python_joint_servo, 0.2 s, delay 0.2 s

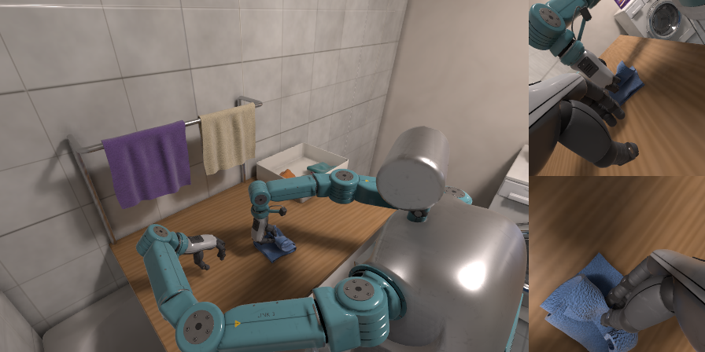R joints 105 -21 -95 38 93 -90 -27, 529 75 53, -5 -64 -77, 6 77 -64, 4, tips 12 32 126, 21 51 126, 4 52 126. L joints 88 56 -65 69 127 -90 -80, 545 315 103, -2 -23 -97, 6 97 -23, 36, tips 15 -21 124, 21 -72 125, 4 -72 125. Torso joints 185. Base. Camera 4 574 762, 64 -57 -51, -67 -74 -1
right.servo_j([1.824, -0.369, -1.655, 0.655, 1.621, -1.567, -0.468])
right.gripper.move(0.004)
right.move_thumb(0.012, 0.032, 0.126)
right.move_index(0.021, 0.051, 0.126)
right.move_middle(0.004, 0.052, 0.126)
left.servo_j([1.533, 0.984, -1.131, 1.197, 2.219, -1.576, -1.404])
left.gripper.move(0.036)
left.move_thumb(0.015, -0.021, 0.124)
left.move_index(0.021, -0.072, 0.125)
left.move_middle(0.004, -0.072, 0.125)
torso.move(0.185)
base.move(0.000, 0.000, 0.000)

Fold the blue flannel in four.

right.servo_j([1.824, -0.359, -1.645, 0.669, 1.623, -1.556, -0.466])
right.gripper.move(0.000)
right.move_thumb(0.016, 0.046, 0.122)
right.move_index(0.020, 0.045, 0.124)
right.move_middle(0.004, 0.049, 0.124)
